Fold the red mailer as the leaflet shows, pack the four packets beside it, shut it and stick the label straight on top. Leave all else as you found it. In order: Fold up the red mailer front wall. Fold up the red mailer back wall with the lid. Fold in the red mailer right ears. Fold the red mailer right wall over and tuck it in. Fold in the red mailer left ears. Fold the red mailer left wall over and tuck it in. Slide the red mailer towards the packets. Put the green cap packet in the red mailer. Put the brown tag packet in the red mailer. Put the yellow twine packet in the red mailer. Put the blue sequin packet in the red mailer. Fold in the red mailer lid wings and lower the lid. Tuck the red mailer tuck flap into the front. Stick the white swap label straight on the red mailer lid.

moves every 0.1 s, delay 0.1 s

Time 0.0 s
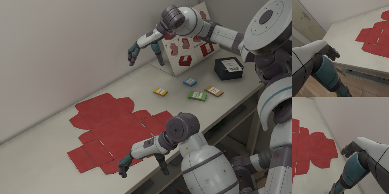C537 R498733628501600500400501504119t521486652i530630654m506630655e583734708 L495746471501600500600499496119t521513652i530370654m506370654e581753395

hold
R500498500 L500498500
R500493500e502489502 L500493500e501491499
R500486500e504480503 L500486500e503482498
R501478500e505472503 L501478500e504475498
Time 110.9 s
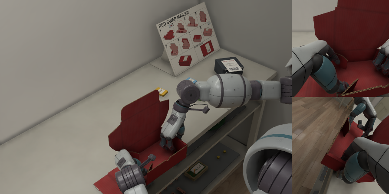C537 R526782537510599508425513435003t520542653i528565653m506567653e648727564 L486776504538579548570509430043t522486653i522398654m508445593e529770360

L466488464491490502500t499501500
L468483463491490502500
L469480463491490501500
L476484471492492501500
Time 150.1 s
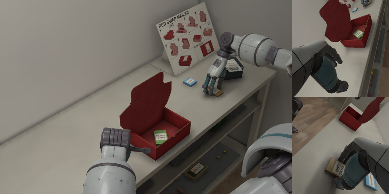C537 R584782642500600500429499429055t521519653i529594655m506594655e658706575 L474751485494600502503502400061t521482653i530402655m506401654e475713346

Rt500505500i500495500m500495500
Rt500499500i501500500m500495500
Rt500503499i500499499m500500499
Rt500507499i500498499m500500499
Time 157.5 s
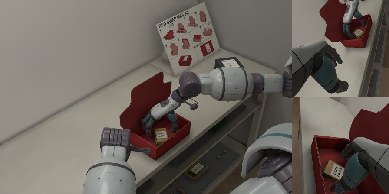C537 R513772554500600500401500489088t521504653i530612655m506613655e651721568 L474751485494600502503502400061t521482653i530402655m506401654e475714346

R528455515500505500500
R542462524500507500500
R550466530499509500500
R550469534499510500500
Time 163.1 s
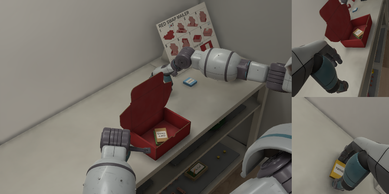C537 R516782641500600501417499555060t521515653i530596655m506596654e636716570 L474751485494600502503502400061t521482653i530402655m506401654e475714346

Rt500503500i500498500m500501500
Rt501507500i500497499m500500499
Ri500498499m500501500
R501501501t501508500i500496499m500498500
hold
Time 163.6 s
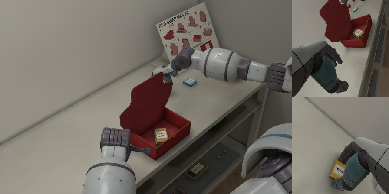C537 R516782641499600501417499556058t521515653i530594655m506595654e636716570 L474751485494600502503502400061t521482653i530402655m506401654e475714346

hold
hold
R500497500
R500492500
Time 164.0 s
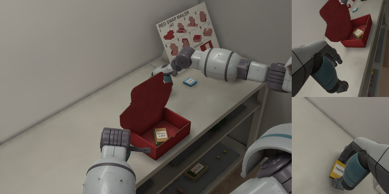C537 R516782641500600501417499556057t522516654i530594654m506594654e636716570 L474751485494600502503502400061t521482653i530402655m506401654e475714346

R500479501
R500471501e506487506
R500476500e504488505
hold
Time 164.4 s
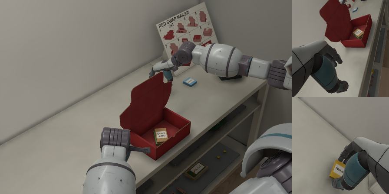C537 R516773641499600501417498556057t522516654i530594654m506594654e637713571 L474751485494600502503502400061t521482653i530402655m506401654e475714346

hold
hold
hold
Rt499507499
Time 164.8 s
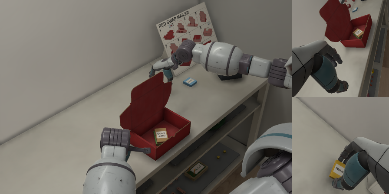C537 R516773641499600501417499556057t522516654i530594654m506594654e638712572 L474751485494600502503502400061t521482653i530402655m506401654e475713346

hold
R501498499
hold
hold
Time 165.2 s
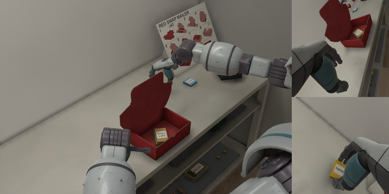C537 R516772641499600501417499556057t521516653i530594654m506594655e638712572 L474751485494600502503502400061t521482653i530402655m506401654e475713346

hold
R513492491500495500500
R527484480500489500500
R545479469500483500500
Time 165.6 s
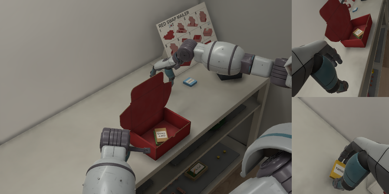C537 R519770638499600501415499552057t520517653i530594654m506594655e640712572 L473752485494600502503502400061t521482653i530402655m506401654e475713346

R554479461499479500500e569489503
R557481460499478500500e569485501 L501500500500499500500
R552483460498479500500t501507500m500497499e561484498 L500500500
R544487458498480499500e550485496
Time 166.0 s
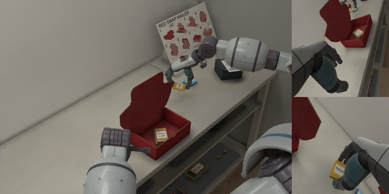C537 R539762623499600502404498527057t520517653i530594654m506594655e666708573 L474751485494600502503502400061t521482653i530402655m506401654e475714346

R535489454498480499500
R524492448498480499500
R515495443498480499500
R505498439499480499500
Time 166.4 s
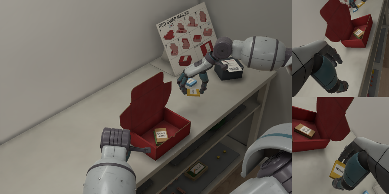C537 R552758604499600502400499500057t521516653i530594654m506594654e684702571 L474751485494600502503502400061t521482653i530402655m506401654e475713346

R497500438499480499500
R486500441498480499500e487506502
R476499446498480499500
R463498452499479499500
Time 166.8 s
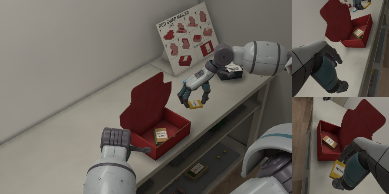C537 R549758580499600501404500473057t521516653i530594654m506594654e686703570 L474751485494600502503502400061t521482653i530402655m506401654e475714346

R455498456499479499500
R449498459499480499500
R448498460499481499500e436513502
R447498460500481500500e434509500
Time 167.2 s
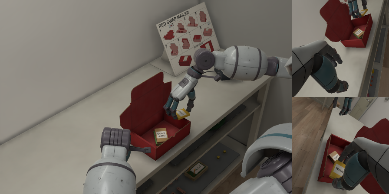C537 R531757563500600500415500447057t521516653i530594654m506594654e666710572 L474751485494600502503502400061t521482653i530402655m506401654e475714346

R450499464500482500500
R464512481500488500500
R480526499
R493537507
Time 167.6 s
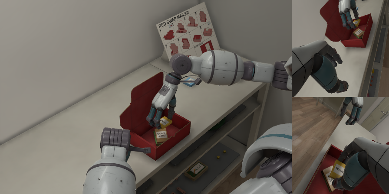C537 R514760552501600500428501430057t521516653i530594654m506594654e641714571 L474751485494600502503502400061t521482653i530402655m506401654e475714346

R498538504
R500531501
R500522500
R500511500
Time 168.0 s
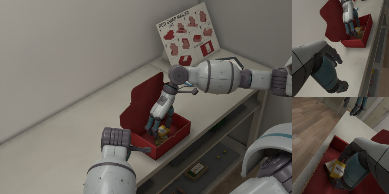C537 R513773554501600500428500431057t521516653i530594654m506594654e639720568 L474751485494600502503502400061t521482653i530402655m506401654e475714346

hold
hold
hold
R500500500
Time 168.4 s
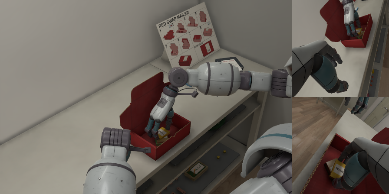C537 R513775554500600500428500431057t521516653i530593654m506594654e640721567 L474751485494600502503502400061t521482653i530402655m506401654e475714346

Rt501503500i500498500m500499500
Rt500501500i500500501m500499500
Rt500499500i500501500m500501500
Rm500501500
R500500500t500499500i500501500m500502500
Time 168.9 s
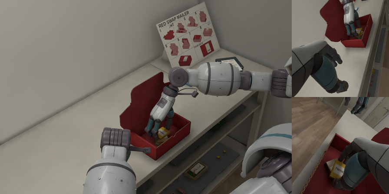C537 R513775554500600500428500431059t521515653i530594655m506595654e640721567 L474751485494600502503502400061t521482653i530402655m506401654e475714346

Rt500499500i500502500
Rt500495500i500506500m500505500
Rt500493500i500513500m500510500
Ri500511500m500510500
Rt500498500i500506500
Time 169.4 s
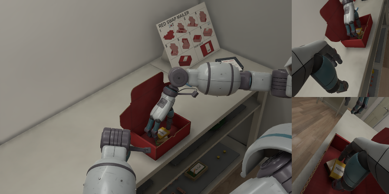C537 R513775554500600500428500431069t521511654i530601655m506600654e640721567 L474751485494600502503502400061t521482653i530402655m506401654e475714346

hold
hold
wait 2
R500499500
hold
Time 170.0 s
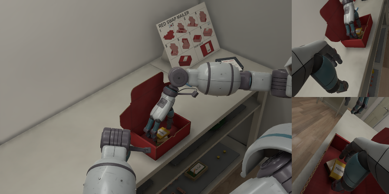C537 R513775554500600500428500431078t521509654i530607655m506607654e640721567 L474751485494600502503502400061t521482653i530402655m506401654e475714346

R500498500
R500497500
R501485500e501491505
R502468500500501500500e503484508
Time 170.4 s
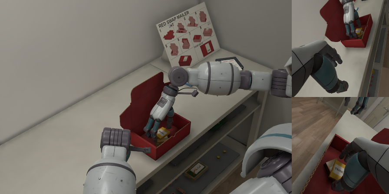C537 R513774554500600500428500431078t521509654i530607655m506607654e640721568 L474751485494600502503502400061t521482653i530402655m506401654e475714346

R511456503500507500500
R526459508500516500500
R544467513500525500500
R557474516499533500500
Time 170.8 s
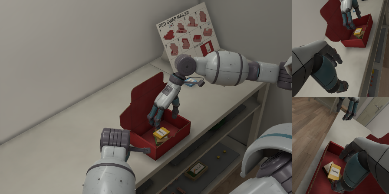C537 R519758556501600501419501442078t521509654i530607655m506607654e647714571 L474751485494600502503502400061t521482653i530402655m506401654e475713346

R563478518499537501500
R564481518500538501500e582471496
R559483521500537500500e573467494
R553485527499537500500e562470491
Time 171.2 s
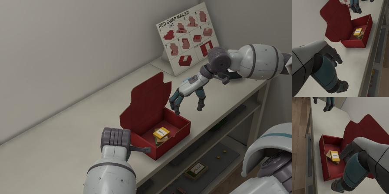C537 R545749563500600501401500489078t521509654i530607655m506607654e679705571 L474751485494600502503502400061t521482653i530402655m506401654e475713346

R545490537499537500500e548475490
R537494546500537500500
R530497555500537500500
R526500560500537500500
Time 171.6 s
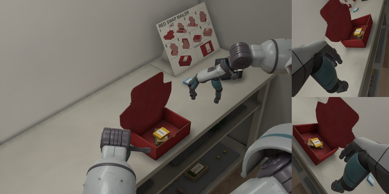C537 R562745578500600500408500540078t521509654i530607655m506607654e700694567 L474751485494600502503502400061t521482653i530402655m506401654e475713346

R524501563500537499500
R523500563500537499500
R521501563501537499500e491504503
R518503562501538499500e483508506
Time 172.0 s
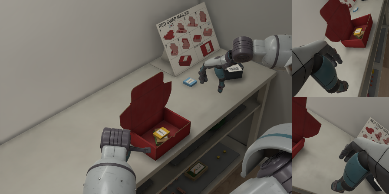C537 R572745603500600499440501580078t521509654i530607655m506607654e703693566 L474751485494600502503502400061t521482653i530402655m506401654e475714346

R510507561501538499500
R499513558501538499500
R485517556501537499500
R474522554501537499500
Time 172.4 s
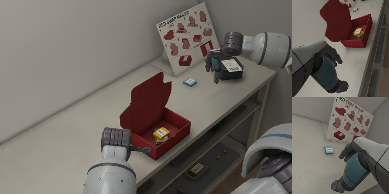C537 R576748627499600499489501599078t521509654i530607655m506607654e694698569 L474751485494600502503502400061t521482653i530402655m506401654e475714346

R467526552501537499500e415528509
R464528551501537499500e407520506
R466525547501535498500e407512502
R470522539501530498500e414505498
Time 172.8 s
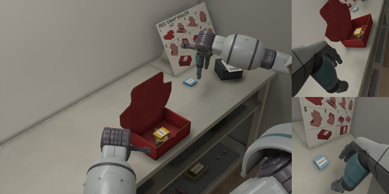C537 R564758649499600499539501592078t521509654i530607655m506607654e662709573 L474751485494600502503502400061t521482653i530402655m506401654e475714346

R473519534501526499500
R479514525502519499500
R488508511501510499500
hold
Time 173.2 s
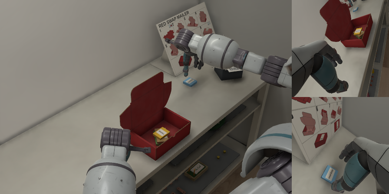C537 R555764662500600499567500574078t521509654i530607655m506607654e631709572 L474751485494600502503502400061t521482653i530402655m506401654e475714346

hold
hold
hold
R498501500
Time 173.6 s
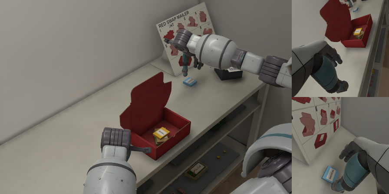C537 R555764662500600500567500574078t521509654i530607655m506607654e628709571 L474751485494600502503502400061t521482653i530402655m506401654e475714346

R499509500t500503500i500497500m500497500
R501523500501501499500t500505500i500496500m500495500
R502535499i500496500m500495500
R502538500501501499500t500504500i500496500m500495500
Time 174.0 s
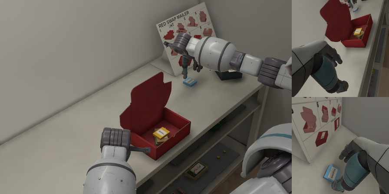C537 R555770662501600500568499573071t521512654i530604655m506603654e627711571 L474751485494600502503502400061t521482653i530402655m506401654e475714346

R501531501t500503500i500496500
R500522500t500503500
R500512499
Rt500499500i500499500
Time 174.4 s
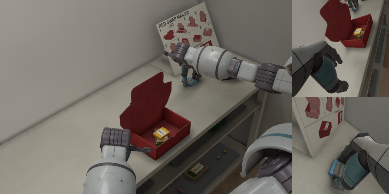C537 R556782662502600501568498573064t521515654i530600655m506600654e624715568 L474751485494600502503502400061t521482653i530402655m506401654e475714346

R501502500t500500499
Rt500504500i500497500m500498500
Rt500506500i500496500
Rt500502500i500498500
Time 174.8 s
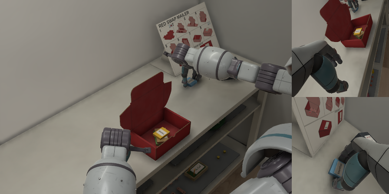C537 R556782662501600501568499573062t521516653i530598655m506599654e624716568 L474751485494600502503502400061t521482653i530402655m506401654e475714346

R501500501t500504500i500497500m500496500
R501499501t500505500i500494500m500495500
Rm500495500
R500499500t500504500i500494500m500495500
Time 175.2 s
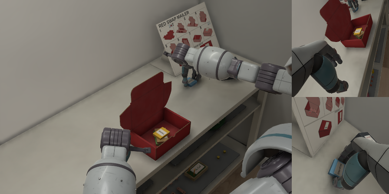C537 R556782662501600501568499573053t522520653i530593655m506594654e625716568 L474751485494600502503502400061t521482653i530402655m506401654e475714346

Rt500499500i500499500m500495500
Rt500501500i500498500m499500500
Rt500506499i500497499m500500499
Rt500508499i500496499
Rt500508499i500495499m501498500
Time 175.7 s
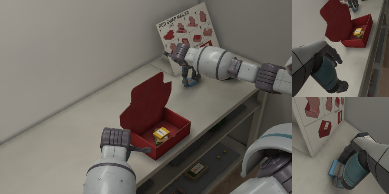C537 R556781662502600501568498573051t522520653i530591655m505592654e625715568 L474751485494600502503502400061t521482653i530402655m506401654e475714346

Rm500498500
hold
hold
R500496500
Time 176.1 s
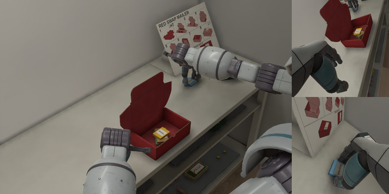C537 R556781662502600501568498573050t521521653i530591655m506592654e625715568 L474751485494600502503502400061t521482653i530402655m506401654e475714346

R500490500e504494504
R500479500
R500471500
R500478500
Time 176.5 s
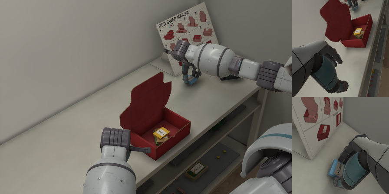C537 R556776662502600501568498573050t521521653i530591655m506592654e626714569 L474751485494600502503502400061t521482653i530402655m506401654e475714346

R500491500500500500500
R500500500
hold
hold
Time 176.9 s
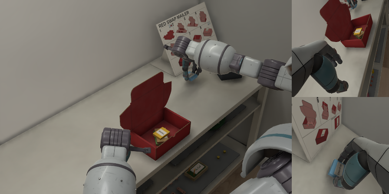C537 R556772662502600501568498573050t521521653i530591655m506592654e627712570 L474751485494600502503502400061t521482653i530402655m506401654e475714346

R500489484500491500500
R499479466500481500500
R500473451500472500500e564504506
R500474443499468500500e564498505
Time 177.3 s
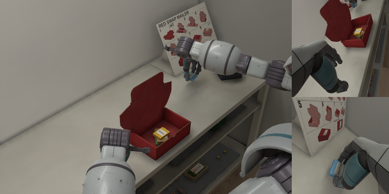C537 R555767654502600502555497583050t521521653i530591655m506592654e636714571 L474751486494600502503502400061t521482653i530402655m506401654e475714346

R499475439498466500500
R498476437498465500500
R498475437498464500500
R499475437498464500500e547484500
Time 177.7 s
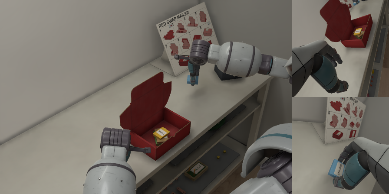C537 R554757629501600503511497599050t521521653i530591655m506592654e660712572 L474751485494600502503502400061t521482653i530402655m506401654e475714346

R499476437498464500500e541482500
R498477437498464500500e535482500
R493484437498464499500e528487499
R488490438498464500500e519490499
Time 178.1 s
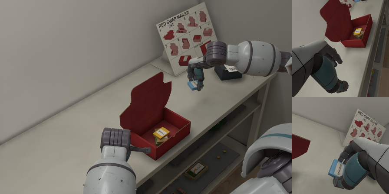C537 R554747604501600503462498593050t521521653i530591655m506592654e677706572 L474751485494600502503502400061t521482653i530402655m506401654e475714346

R482499439498465500500
R478508441498465500500
R471513443498464500500
R465515447498464500500
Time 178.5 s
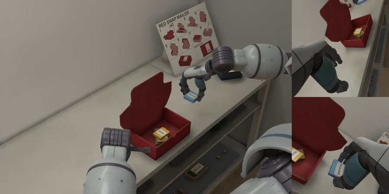C537 R546747580501600502423499564050t521521653i530591655m506592654e681705571 L474751485494600502503502400061t521482653i530402655m506401654e475714346

R458515451498464500500t502506499e468511502
R451514455498464500500e458510504
R447513458498465500500
R446513460499465500500
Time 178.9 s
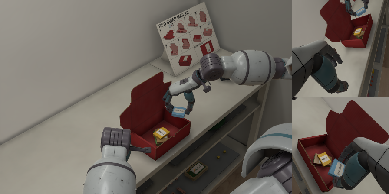C537 R529753561501600501402501520050t522521653i530591655m506592654e669709572 L474751485494600502503502400061t521482653i530402655m506401654e475713346

R456516472499473501500
R472523491499486501500
R488529504
R495532506
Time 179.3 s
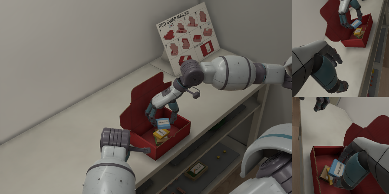C537 R513761553501600500401501489050t522521653i530591655m506592654e651714572 L474751485494600502503502400061t521482653i530402655m506401654e475714346

R499529503t500506500
R499524500
R499514500e501502498
R500507499
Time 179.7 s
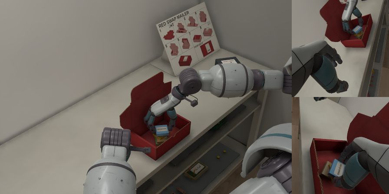C537 R513771554500600500401500489050t522521653i530591655m506592654e651719569 L474751485494600502503502400061t521482653i530402655m506401654e475714346

hold
hold
hold
Rt500504500i500497500 Lt500499500i500502500m500502500
Rt500501500i500499500m500499500 Lt500496500i500505500m500505500
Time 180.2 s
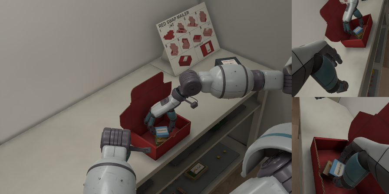C537 R513772554500600500401500489050t522521653i530591655m506592654e651718569 L474751485494600502503502400061t521482653i530402655m506401654e475713346

R500499500t500499500i500501500m500501500
Lt500499500i500501500m499500500
Rt500499500i500501500m500502500 Lt500493499i500505499m500502500
Rt500499500i500501500 Lt500499500i500501500m500501500
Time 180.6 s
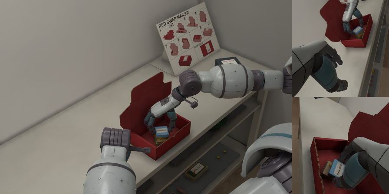C537 R513772554500600500401500489052t522519653i530592655m506593654e651718569 L474751485494600502503502400053t521479653i530406655m506405654e475713346

Rt500497500i500504500m500504500 Lt500498500i500502500m500501500
Rt500496500i500507500m500505500 Lt500501500i500498500m500501500
Rt500497500m500505500 Li500499500
Rt500499500i500503500
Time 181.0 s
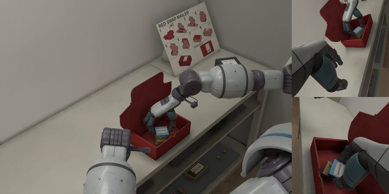C537 R513772554500600500401500489059t522517653i530596655m506596654e651718569 L474751485494600502503502400050t521477653i530408655m506406654e475713346

Rt500501500
hold
R500499500
hold
R500498500 L501500503501498498500
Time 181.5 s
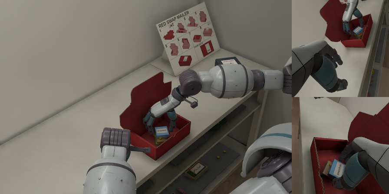C537 R513772554500600500401500489062t522517653i530599655m506599654e651718569 L474751485494600502503502400050t521477653i530407655m506407654e475713346

R500498500 L507500514503491489500
R502492500 L513500526506483480500
R511477499501499501500 L516501532507478476500
R523464499502499502500 L517501533508477475500
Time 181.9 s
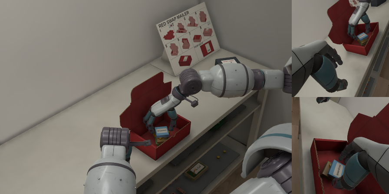C537 R513770554500600500401500489062t522517653i530599655m506599654e651718570 L478751492512599508520505402050t521477653i530407655m506407654e476718349

R536466504503499503500 L518502531508477475500
R545478511503499503500 L515502530508477476500
R550490520503498503500 L500502529510476478500
R549502525502498502500e555479499 L482500529511476481500
